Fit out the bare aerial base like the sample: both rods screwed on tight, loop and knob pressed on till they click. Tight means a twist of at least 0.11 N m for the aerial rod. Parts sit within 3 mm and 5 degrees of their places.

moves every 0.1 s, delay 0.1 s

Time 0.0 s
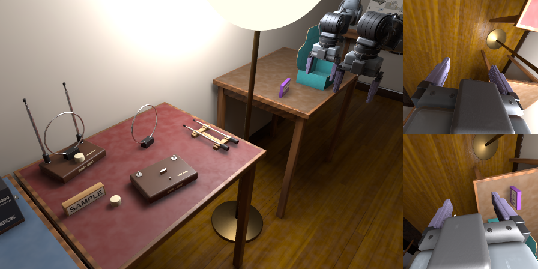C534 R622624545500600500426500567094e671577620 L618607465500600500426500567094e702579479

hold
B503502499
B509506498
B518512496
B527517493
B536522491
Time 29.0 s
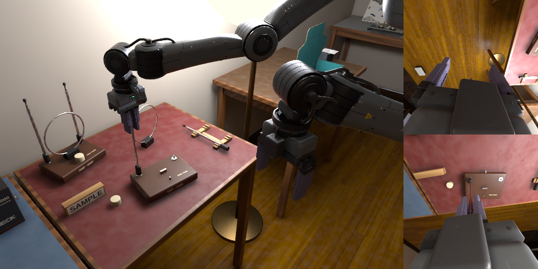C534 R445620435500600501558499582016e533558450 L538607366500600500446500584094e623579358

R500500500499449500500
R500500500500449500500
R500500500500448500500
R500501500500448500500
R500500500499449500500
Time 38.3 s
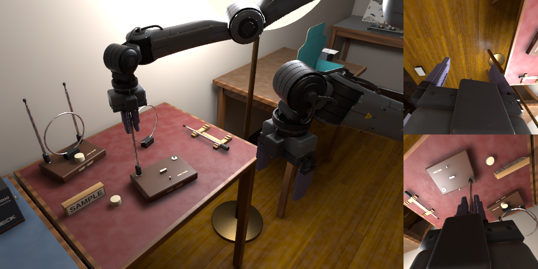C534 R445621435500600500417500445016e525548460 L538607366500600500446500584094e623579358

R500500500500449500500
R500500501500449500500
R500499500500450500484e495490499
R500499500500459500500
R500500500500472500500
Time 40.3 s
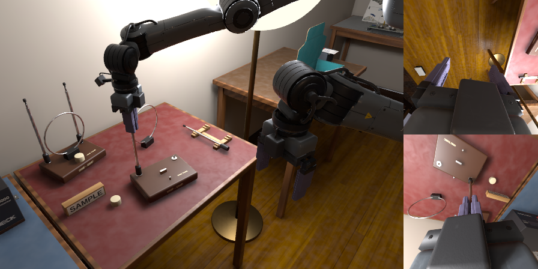C534 R445621435500600500465500406008e521541461 L538607366500600500446500584094e623579358

R500500499499552500500
R500500500499552500500
R500500499500552500500
R500500500499552500500
R500500500499552500500
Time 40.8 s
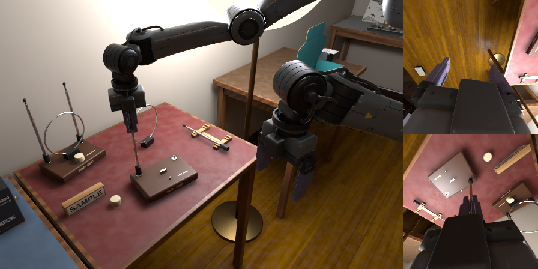C534 R445621435500600501402500478008e526550460 L538607366500600500446500584094e623579358

R500500500500552500500
R500500500500552500500
R501500500499552500500
R501500500499552500500
R501501499500551500500
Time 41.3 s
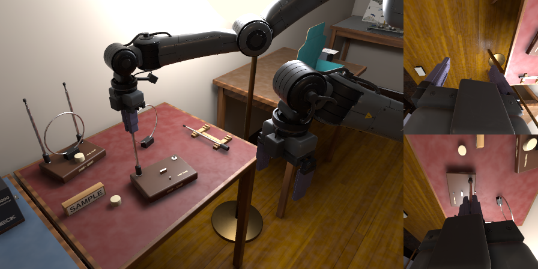C534 R445621435500600500429500570008e531557457 L538607366500600500446500584094e623579358

R501501500500551500500
R501501500500552500500
R501501500500552500500
R501501500500552500500
R501500499500552500500
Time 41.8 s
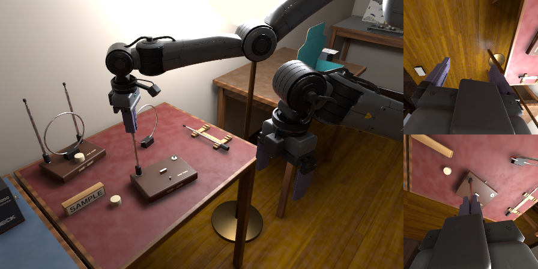C534 R445621435500600500519500598008e533559453 L538607366500600500446500584094e623579358

R501500499500551500500
R501501499500551500500
R501501500500552500500
R501501499500552500500
R500501499500552500500
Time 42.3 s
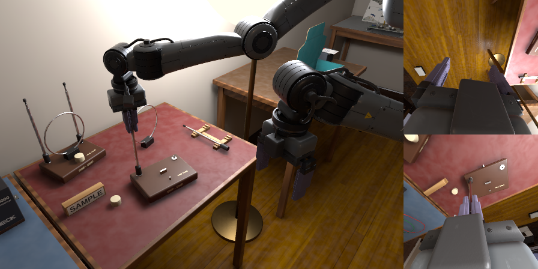C534 R445621435500600500592500538008e532555448 L538607366500600500446500584094e623579358

R500501499500552500500
R501500499500552500500
R501500499500551500500
R500500499500551500500
R500500499500552500500
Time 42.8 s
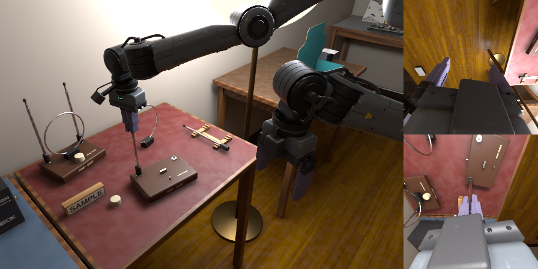C534 R445621435500600500582500443008e527545443 L538607366500600500446500584094e623579358

R500500499500552500500
R500500499500549500510
R500500499500540500508
R500500499500528500500
R500500499500515500500
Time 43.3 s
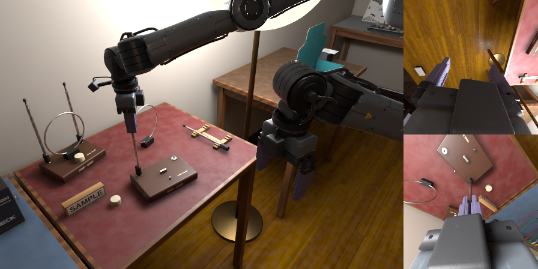C534 R445621435500600500505500400008e523537442 L538607366500600500446500584094e623579358

hold
hold
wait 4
R500500501
hold
R500500501
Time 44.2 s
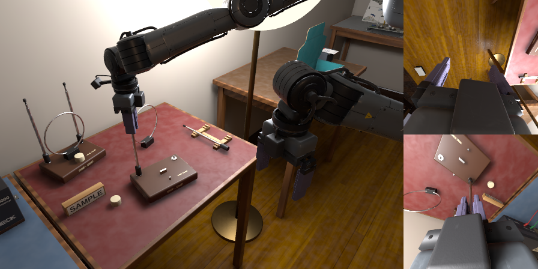C534 R445621435500600500492500400016e523536442 L538607366500600500446500584094e623579358

hold
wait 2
R500500500500478500500e503507499
R500500500500456500500
R500501500500449500500
R500500500500449500500
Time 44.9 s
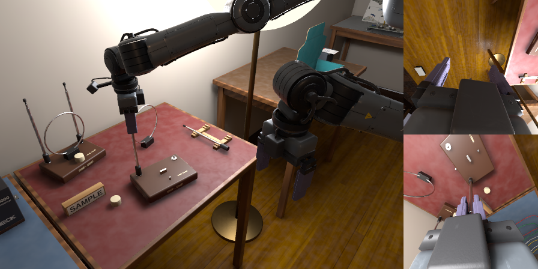C534 R445621435500600500534500406016e524539442 L538607366500600500446500584094e623579358

R500500500500448500500e508517502
R500501499500448500500
R500501500500449500500
R500500500500448500500
R500500500500448500500
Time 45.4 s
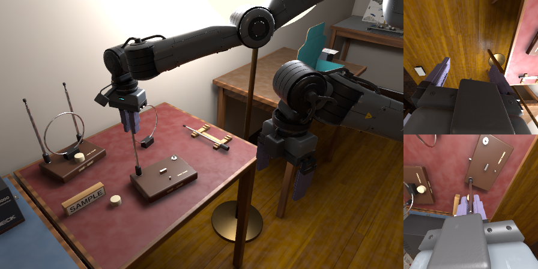C534 R445621435500600500597500477016e528547443 L538607366500600500446500584094e623579358

R500500500500449499500
R500500501500448499500
R500500501499449500500
R500500500499449500500
R500500500499449500500
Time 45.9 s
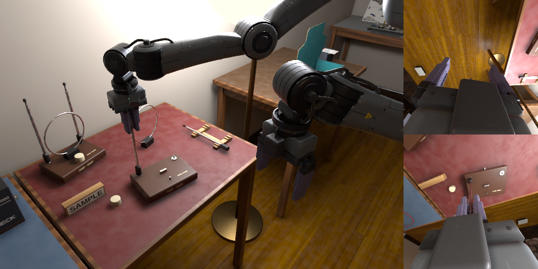C534 R445621435500600500573500569016e532556449 L538607366500600500446500584094e623579358

R500500500500449500500
R500500500500449500500
R500500500499448500500
R499500500499448500500
R500500500500449500500
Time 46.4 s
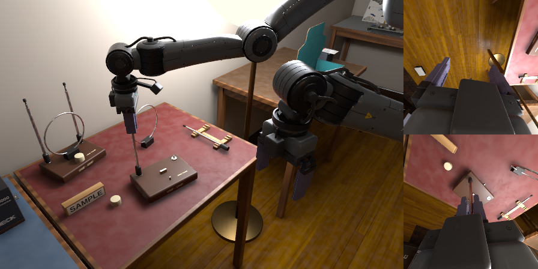C534 R445621435500600500482500598016e534559453 L538607366500600500446500584094e623579358

R500500500500449500500
R500500501500449500500
R500500500500449500500
R500500499499449500500
R500500500499449499500
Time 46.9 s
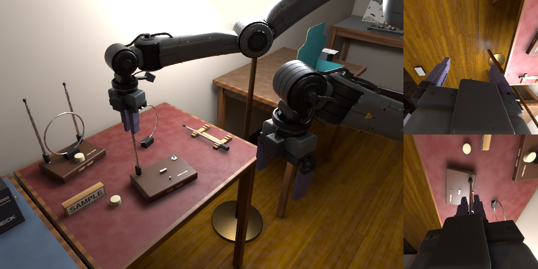C534 R445621435500600500408499539016e531557457 L538607366500600500446500584094e623579358

R500500500500448500500
R499499500500448500500
R500500500500449500500
R500499500500449500500
R501500500500449499500
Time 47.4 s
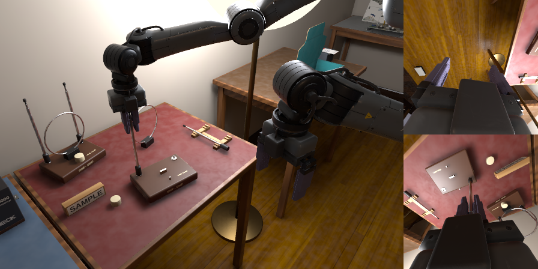C534 R445621435499600500417500444016e525549460 L538607366500600500446500584094e623579358

R500500500500449499500
R499500500499449500500
R500500500499450500484
R500500500500460500500
R500499500500472500500
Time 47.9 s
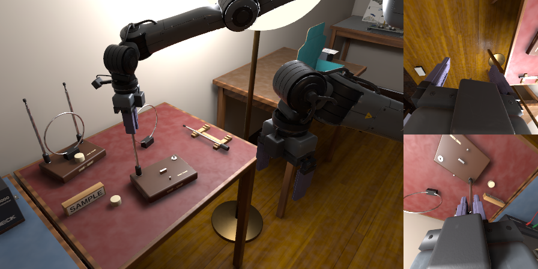C534 R445621435500600500497500400016e520540460 L538607366500600500446500584094e623579358

R500500500500485500500
hold
hold
hold
hold
R500500500500522500500
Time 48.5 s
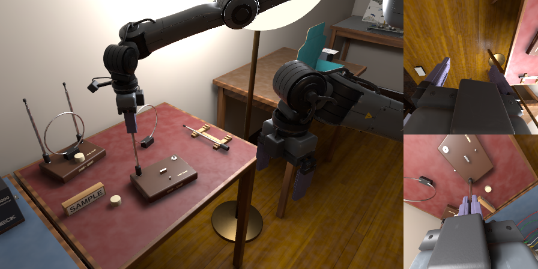C534 R445621435500600500516500401008e520538460 L538607366500600500446500584094e623579358

R500500500500545500500e505512503
R500500500500553500500
R500500500500552500500
R500500500500552500500
R500500500500553500500
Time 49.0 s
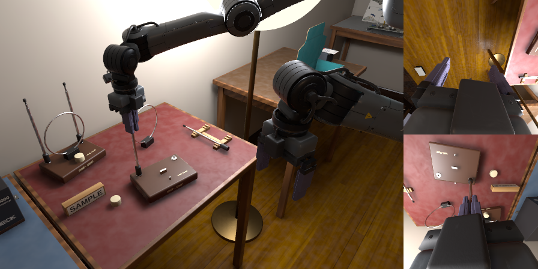C534 R445621435500600500438500422008e522543461 L538607366500600500446500584094e623579358

R500500500500553500500e511519497
R500500500500552500500
R500500500500552500500
R500500500500553500500
R500500500500553500500
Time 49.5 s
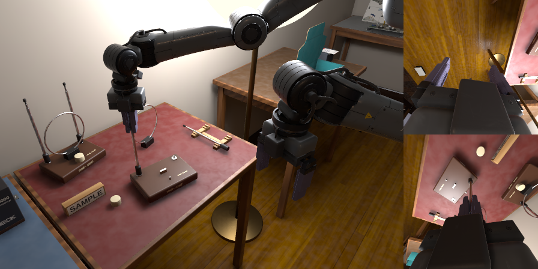C534 R445621435500600500401500511008e528552459 L538607366500600500446500584094e623579358

R501500500500552500500
R501500500500552500500
R501500499500553500500
R501500499500552500500
R501500499500550500524
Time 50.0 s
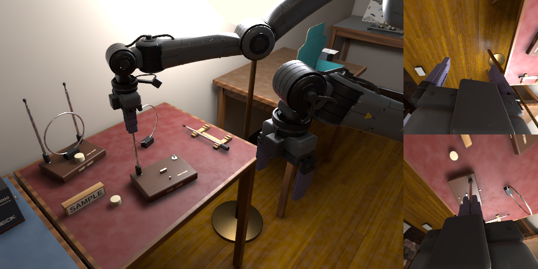C534 R445621435499600500457500590009e533559456 L538607366500600500446500584094e623579358

R501500499500541499500
R500500499500529500500
R500500499500515500500
R500500499500505500500
hold
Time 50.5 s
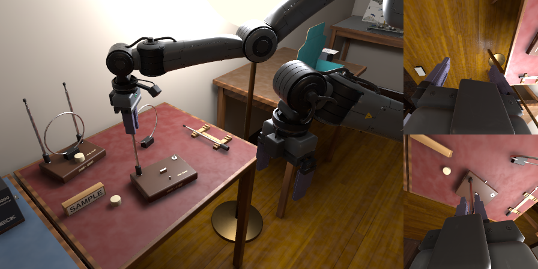C534 R445621435500600500511500599027e534559453 L538607366500600500446500584094e623579358

hold
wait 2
R499501500500499506500
R499501500501498511500
R500503500501497515500
R498502501501497518500
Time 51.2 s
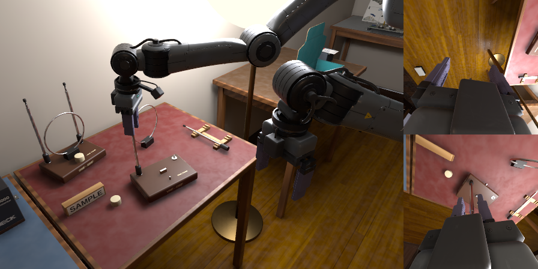C534 R445621435492600501510500600032e538564454 L538607366500600500446500584094e623579358

R499502501501497518500
R499502500501496518500
R498504500501496518500
R499509500501497519500
R499519500501497519500
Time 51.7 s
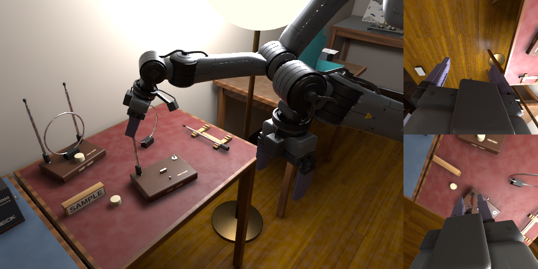C534 R444622435459591501503501600032e553577462 L538607366500600500446500584094e623579358

R499529500500496517500
R499540500500497513500
R500548500500498509500
R500552500
R500550500500499502500
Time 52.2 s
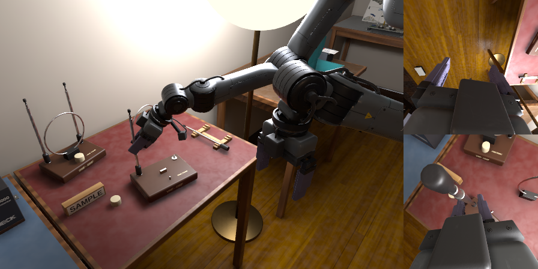C534 R444640435436577498497500600032e563583467 L538607366500600500446500584094e623579358

R500540499
R501530500500499500500
R500516501
hold
hold
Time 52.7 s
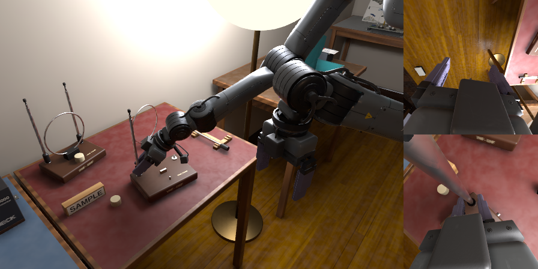C534 R444659435434575497496500600032e558580462 L538607366500600500446500584094e623579358

R501500500500500500468
R500501500
hold
hold
R500500500
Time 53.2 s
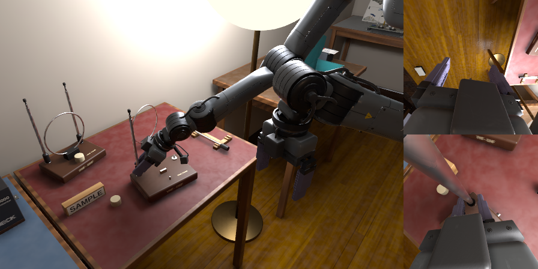C534 R444660435434575497496500600032e558580462 L538607366500600500446500584094e623579358

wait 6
R500500499
R500500498
hold
hold
R500500498500506500500
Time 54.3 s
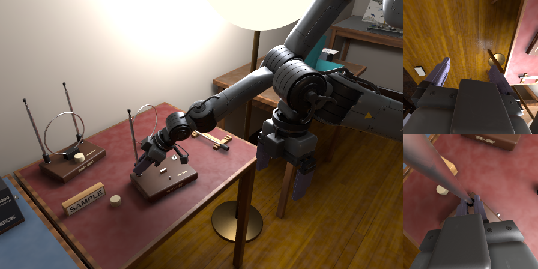C534 R444660435434575498496500600018e558580462 L538607366500600500446500584094e623579358

R500500499500512500500
R500500499500516500500
R500500499500517500500
R500500498500516500500
R501500498499514500500
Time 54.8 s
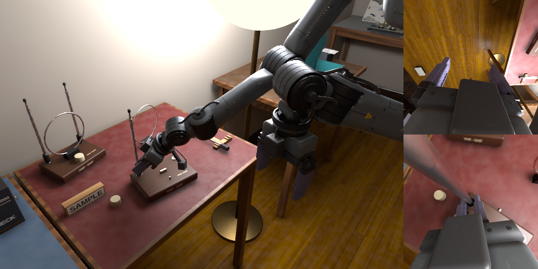C534 R444660435435575512517500598018e555578454 L538607366500600500446500584094e623579358

R501500498499509500500
hold
hold
R501500498500501500514
hold
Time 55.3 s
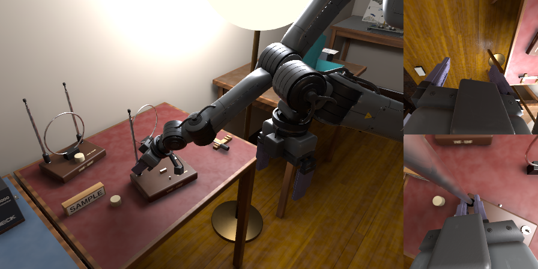C534 R443660436437575520530500595018e551574449 L538607366500600500446500584094e623579358

hold
hold
hold
R500499501
hold
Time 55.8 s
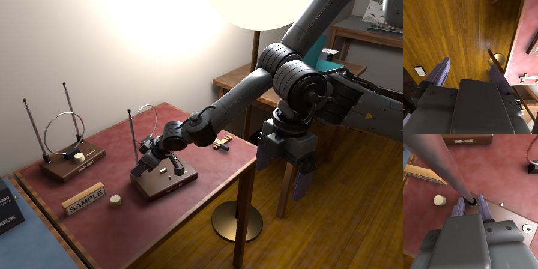C534 R444659435437575520531500595032e551574448 L538607366500600500446500584094e623579358

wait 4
R500500501
hold
hold
hold
R508487497
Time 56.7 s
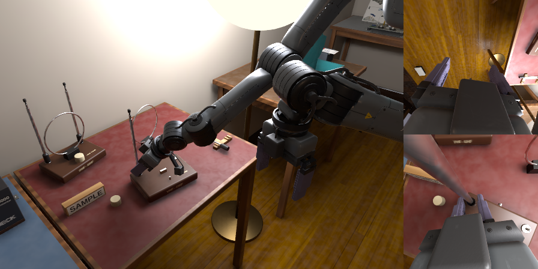C534 R444659435437575520531500595032e551574448 L538607366500600500446500584094e623579358

R518475497499500499485
R529480507496502494500
R533490519494504489500
R533498528493505486500
R533504532491506484500
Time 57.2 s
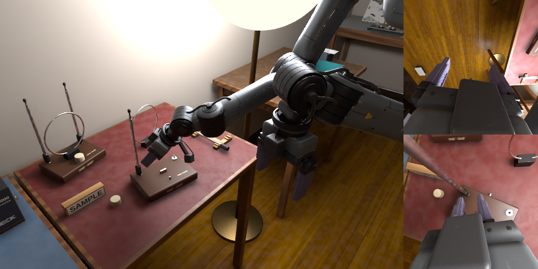C534 R455651439445581518534502594032e566583456 L538607366500600500446500584094e623579358

R533507533491507484500
R533507533491506484500
R533506532491506484500
R532505533491506484500
R532506532491506484500
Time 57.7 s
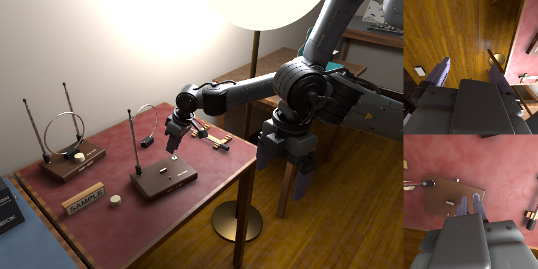C534 R473654456472596508546506589017e575587460 L538607366500600500446500584094e623579358

R533505532491506484500
R533505532491507483500
R532504532491507483500
R531503531491506484500
R532503531491506484500
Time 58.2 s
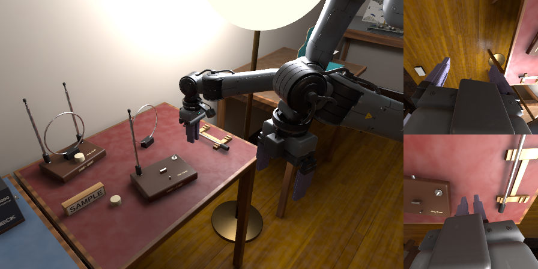C534 R490656474503600492558505581017e576587463 L538607366500600500446500584094e623579358

R531503531491506484500
R528504529492505486500
R520510521494504490500
R512516511497502494500
R505512504499501497500
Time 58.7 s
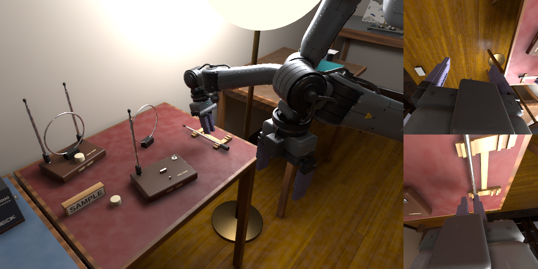C534 R506659490526593475566501575017e572586469 L538607366500600500446500584094e623579358

hold
hold
hold
R500509501497500497500
R500517501495500494500
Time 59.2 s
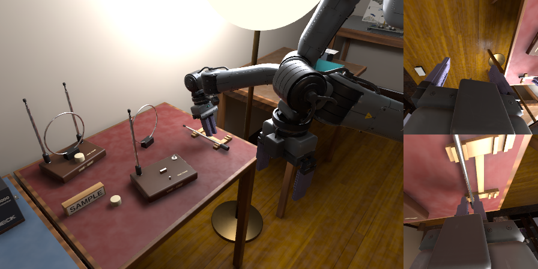C534 R507663491529592474567500574017e570586470 L538607366500600500446500584094e623579358

R499517500495500494500
R500515499495500495483
R500509500497500497500
R499503501
R500501500
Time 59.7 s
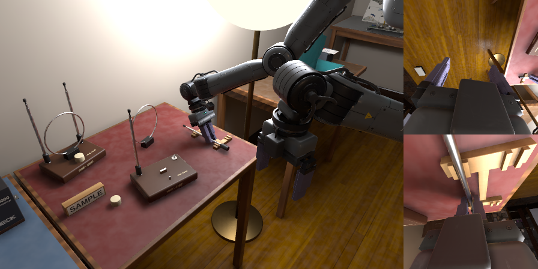C534 R507670491537587466567500574017e558580475 L538607366500600500446500584094e623579358

hold
hold
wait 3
R500488500503500503500
R499477501506500507500
R500473499509500510500
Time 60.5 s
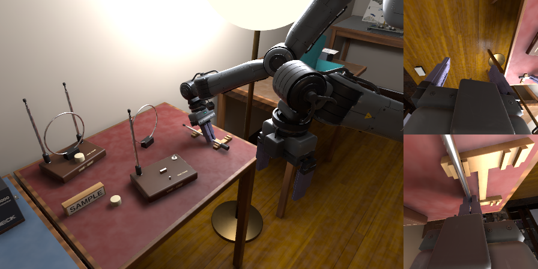C534 R507668491535588468567500574008e561582474 L538607366500600500446500584094e623579358

R498472499511499512500
R493473493510498513500
R487477488508496514500
R480481483507494515500
R477485479506493515500
